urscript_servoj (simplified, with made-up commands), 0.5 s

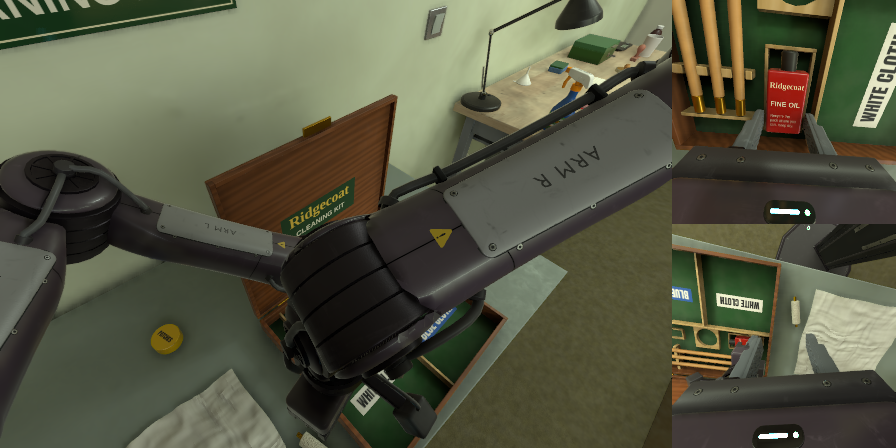R joints 118 11 -99 132 -69 18 155, 259 0 239, -1 -1 -100, -84 54 0, 55. L joints 91 13 -122 99 -59 -4 -52, 403 36 37, 0 0 -100, -72 -69 0, 51. Torso joints 827. Base. Head 0 46. Camera 137 0 689, 69 0 -72, 0 -100 0
right: servoj([2.0576, 0.1885, -1.7351, 2.3053, -1.1960, 0.3154, 2.7040])
right: rq_move(127)
left: servoj([1.5869, 0.2320, -2.1238, 1.7206, -1.0242, -0.0706, -0.9119])
left: rq_move(137)
set_torso([0.827])
set_base([0.000, 0.000, 0.0000])
set_head([0.0014, 0.7985])

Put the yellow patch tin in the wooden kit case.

right: servoj([2.0576, 0.1874, -1.7349, 2.3043, -1.1962, 0.3158, 2.7043])
left: servoj([1.7327, 0.3873, -2.1338, 1.9500, -1.1030, -0.0648, -1.0267])
left: rq_move(47)
set_base([0.000, 0.000, 0.0001])
set_head([-0.0012, 0.7983])
